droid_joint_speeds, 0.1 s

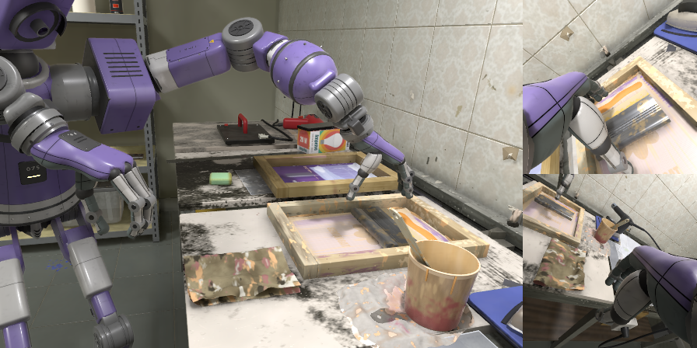R joints 128 35 -85 116 -115 59 -135, 513 41 145, 13 12 -98, 70 69 18, 41, tips 16 18 125, 21 75 126, 4 75 125, -12 76 122. L joints -14 125 24 76 81 -59 82, 578 543 89, 0 0 -100, -46 -89 0, 96, tips 15 17 121, 21 -111 122, 4 -111 123, -12 -111 120. Torso joints 318. Camera 986 -98 387, -73 59 -34, 62 79 3

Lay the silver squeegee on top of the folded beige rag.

[0.00, 0.00, 0.00, -0.01, 0.00, 0.00, 0.00, 0.57, 0.000, 0.000, 0.000, 0.000, 0.000, 0.000, 0.000, 0.000, 0.000, 0.000, 0.000, 0.000, -0.10, 0.05, 0.03, -0.15, 0.07, 0.01, -0.01, 0.00, 0.000, 0.000, 0.000, 0.000, 0.000, 0.000, 0.000, 0.000, 0.000, 0.000, 0.000, 0.000, 0.000]
